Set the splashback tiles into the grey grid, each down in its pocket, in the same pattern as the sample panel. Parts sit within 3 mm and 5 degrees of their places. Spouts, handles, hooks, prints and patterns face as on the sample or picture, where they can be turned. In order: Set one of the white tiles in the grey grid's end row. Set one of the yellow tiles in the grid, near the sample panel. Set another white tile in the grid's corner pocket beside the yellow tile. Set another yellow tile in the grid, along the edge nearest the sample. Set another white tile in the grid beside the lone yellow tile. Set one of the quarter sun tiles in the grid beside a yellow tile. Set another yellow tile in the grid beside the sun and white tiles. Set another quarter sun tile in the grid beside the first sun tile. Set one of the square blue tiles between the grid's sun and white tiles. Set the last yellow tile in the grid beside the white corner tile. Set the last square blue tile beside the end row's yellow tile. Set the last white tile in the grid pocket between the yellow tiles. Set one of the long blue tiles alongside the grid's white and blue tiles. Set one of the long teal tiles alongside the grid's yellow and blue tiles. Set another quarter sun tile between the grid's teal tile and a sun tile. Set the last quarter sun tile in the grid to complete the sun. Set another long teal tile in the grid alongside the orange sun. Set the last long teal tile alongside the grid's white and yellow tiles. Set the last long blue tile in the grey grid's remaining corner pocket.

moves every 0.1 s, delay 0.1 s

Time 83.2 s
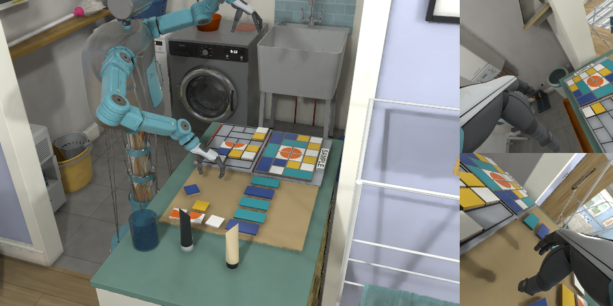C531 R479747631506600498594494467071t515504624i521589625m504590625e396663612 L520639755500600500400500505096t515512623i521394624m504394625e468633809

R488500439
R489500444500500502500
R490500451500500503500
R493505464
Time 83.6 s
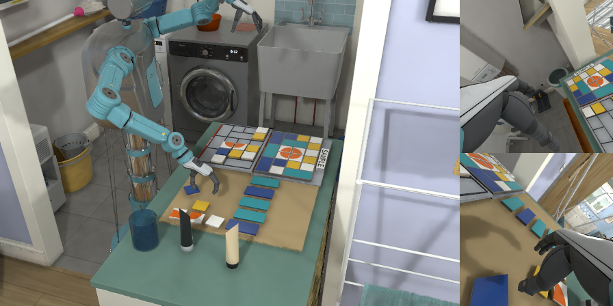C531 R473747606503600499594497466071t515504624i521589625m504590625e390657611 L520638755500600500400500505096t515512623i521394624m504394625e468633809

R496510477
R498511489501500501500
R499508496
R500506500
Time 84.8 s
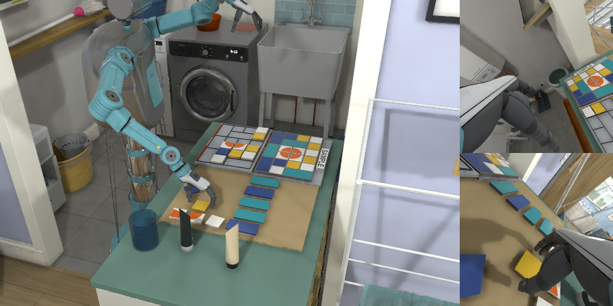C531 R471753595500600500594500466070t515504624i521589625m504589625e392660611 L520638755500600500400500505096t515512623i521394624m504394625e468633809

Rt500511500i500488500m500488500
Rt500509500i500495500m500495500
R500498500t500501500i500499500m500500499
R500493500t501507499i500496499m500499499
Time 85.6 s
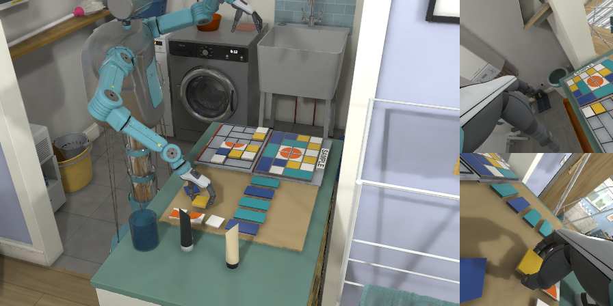C531 R472751597501600500594499466049t515514624i521578625m504579625e392659611 L520638755500600500400500505096t515512623i521394624m504394625e468633809

R515485544499500499500
R519492554499500498500
R522497560499500498500
R522500563499499498500e524519505
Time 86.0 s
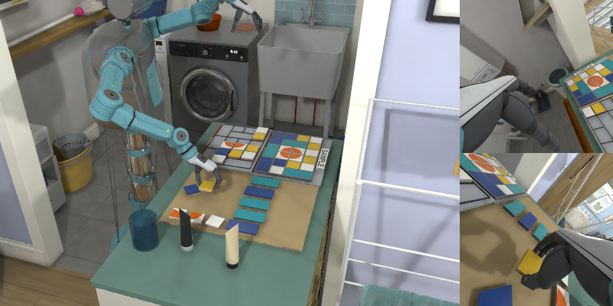C531 R478746612502600498594497466049t515514624i521577626m504578625e393659611 L520638755500600500400500505096t515512623i521394624m504394625e468633809

R522500562499499498500
R522499562499499498500
R521500563499500498500
R522500563499500498500
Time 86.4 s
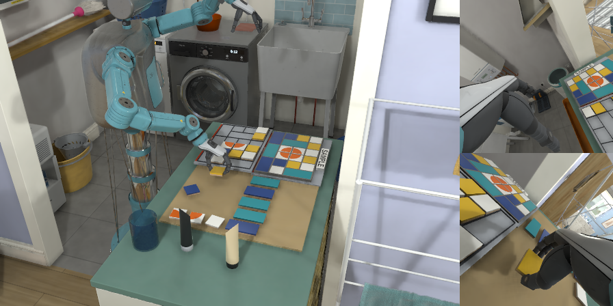C531 R487746638505600496594494467049t515514624i521577626m504578625e404668614 L520639755500600500400500505096t515512623i521394624m504394625e468633809

R522500562499500498500
R522500562499500498500e541526529
R521500562499499498500
R522500562499499498500
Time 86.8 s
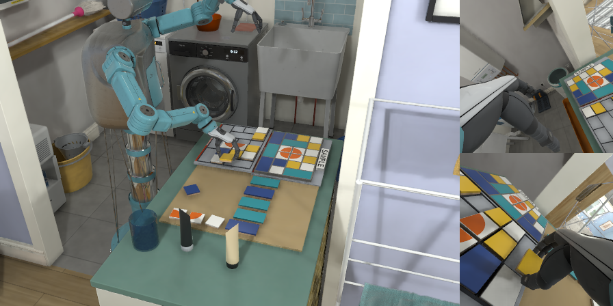C531 R497746664508600495594491467049t515514624i521577626m504578625e420680624 L520638755500600500400500505096t515512623i521394624m504394625e468633809

R522500562499500498500
R522500562499500498500e537518547
R521500562499499498500e535513550
R521500562499499498500e531511554
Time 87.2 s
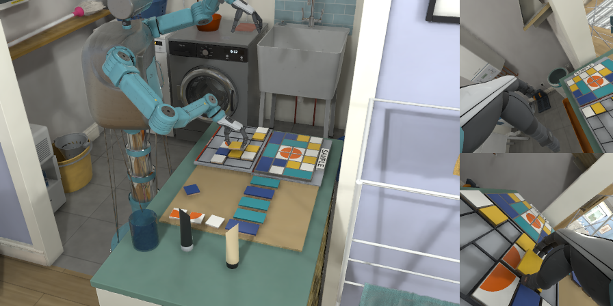C531 R507746689511599493594488467049t515514624i521577626m504578625e436690641 L520639755500600500400500505096t515512623i521394624m504394625e468633809

R521500563499500498500e527509558
R522499563499500497500e524505561
R521499562499499497500e520501562
R519499556e514498558
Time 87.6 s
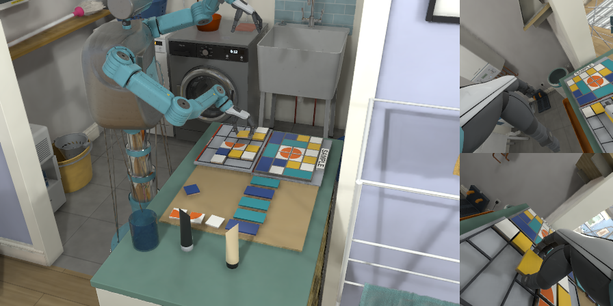C531 R518746718514599491593484468049t515514624i521577626m504578625e449693665 L520639755500600500400500505096t515512623i521394624m504394625e468633809

R516500548499500498500e509496553
R512500535
R508500523500499498500
R504502511
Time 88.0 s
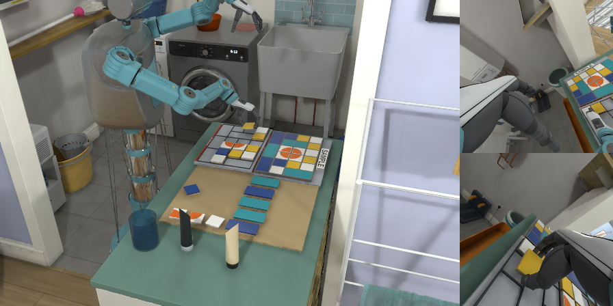C531 R524746736516598490593482468049t515514624i521577626m504578625e453692686 L520639755500600500400500505096t515512623i521394624m504394625e468633809

R501504504
R500505500
R500503500
hold
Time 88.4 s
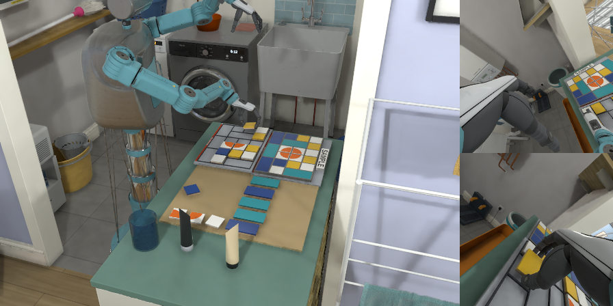C531 R525747738517598490593481469049t515514624i521577626m504578625e453692690 L520639755500600500400500505096t515512623i521394624m504394625e468633809

R500500500
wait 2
R501504500
R502507500
R501508501t500517497
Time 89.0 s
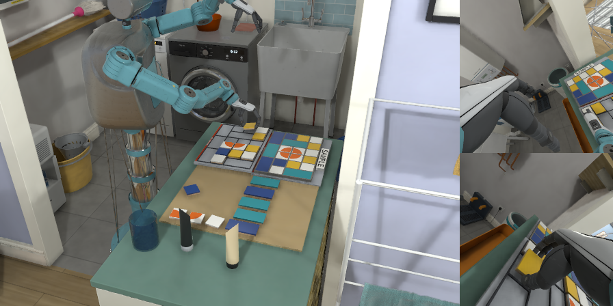C531 R525748738517598490593481469049t515514624i521577626m504578625e453692690 L520639755500600500400500505096t515512623i521394624m504394625e468633809

R500507501
R498505501502500500500
R498503500504500499500
R498501500504500499500
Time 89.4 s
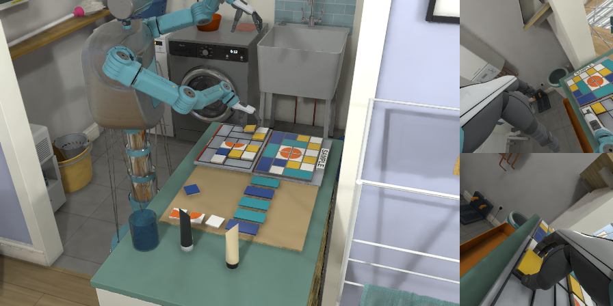C531 R525751738517598490593481469049t515514624i521577626m504578625e452693691 L520639755500600500400500505096t515512623i521394624m504394625e468633809

hold
hold
hold
R501500500t500508499i500494499m500497499
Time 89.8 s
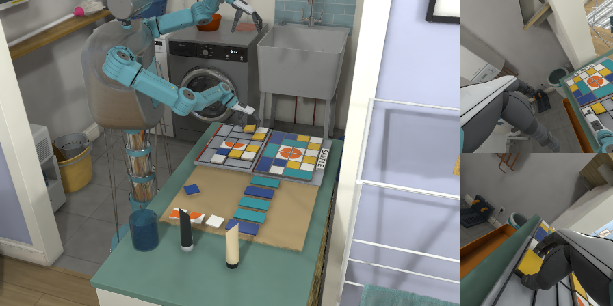C531 R525751739518598495593481468049t515514624i521577626m504578625e452694689 L520639755500600500400500505096t515512623i521394624m504394625e468633809

Rt500501500i500499500m500499500
R501500499500500501500t500499500i500501500m500501500
Rt500499500i500502500m500502500
R501499500500500501500t500499500i500503500m500503500
R500497500t500498500i500503500m500503500
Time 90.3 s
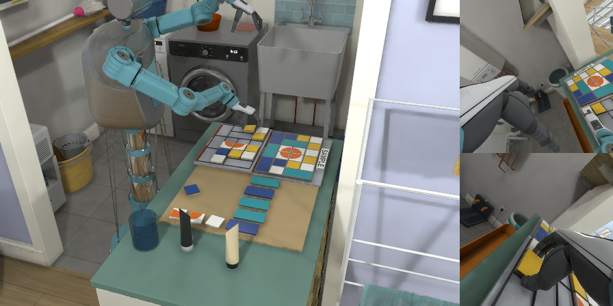C531 R525751738517598495593482468052t514512624i521579626m504579625e452694689 L520639755500600500400500505096t515512623i521394624m504394625e468633809

R500491500t500493500i500509500m500508500
R499487498t501492500i500510500m500509500
R496490491500503501500
R491497482501506502500i500503500
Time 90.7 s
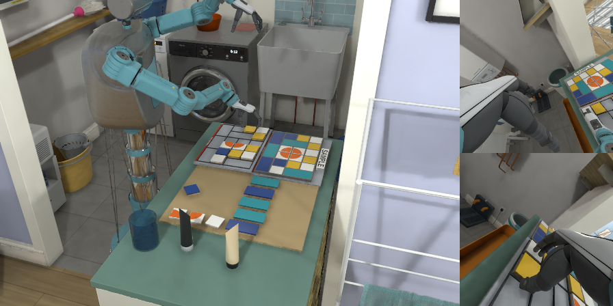C531 R525749738517598495593482469062t514508624i521585626m504585625e452693688 L520639755500600500400500505096t515512623i521394624m504394625e468633809

R483500468501509502500t500499500e496504471
R477501456501511502500e493505460
R472500446501512502500e488507453
R469500440501513503500e483507449
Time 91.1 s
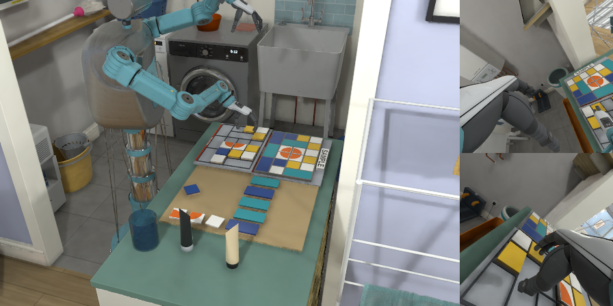C531 R518747726514599494589485458072t515503624i521590626m504590625e451694677 L520638755500600500400500505096t515512623i521394624m504394625e468633809

R468500438501513503500e479504448
R468501437501513502500e476501450
R468501437501513502500e473498451
R468500437501513503500e471496453
